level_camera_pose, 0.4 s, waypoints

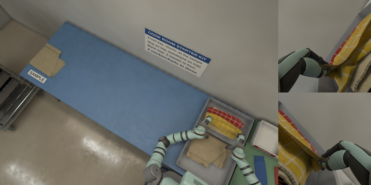R 748 1615 224, 27 85 45, 41 -53 75, 0, tips 15 39 103, 18 45 106, 4 32 102. L 525 1611 360, 27 85 46, -58 52 -62, 0, tips 13 -39 104, 19 -42 105, 4 -36 104. Base. Camera 1707, -2 94 34, 100 2 0
R687904306527585545541447575000t500500500i500500500m500500500 L631903340527585546442552438000t500500500i500500500m500500500 B500500500

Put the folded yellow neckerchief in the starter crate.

R687903306527585545541447575000t502530481i497474486m501494496 L631902340527585546442552438000t505468479i495525485m502510493
